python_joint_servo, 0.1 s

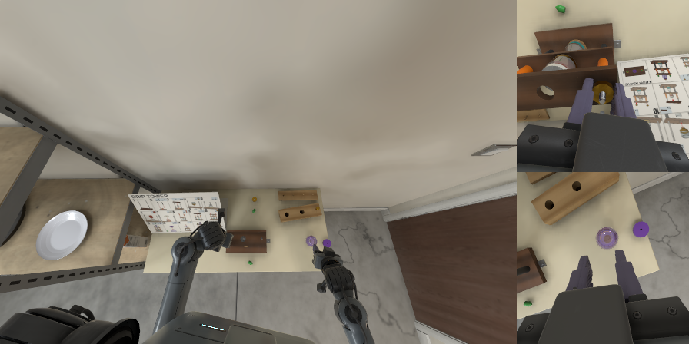R joints -42 22 -11 124 2 -55 22, 267 -250 223, 42 0 -91, 0 -100 0, 33. L joints -31 -8 0 126 -54 -98 -136, 228 161 262, 0 0 -100, 9 100 0, 27. Torso joints 688. Base. Head 11 66. Camera 218 11 1038, 40 8 -91, 19 -98 0
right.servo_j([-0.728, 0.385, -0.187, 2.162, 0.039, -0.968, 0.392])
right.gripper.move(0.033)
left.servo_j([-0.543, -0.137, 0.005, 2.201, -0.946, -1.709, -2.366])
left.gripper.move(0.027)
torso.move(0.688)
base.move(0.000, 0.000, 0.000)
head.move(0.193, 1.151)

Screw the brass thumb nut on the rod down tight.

left.gripper.move(0.042)
head.move(0.191, 1.150)
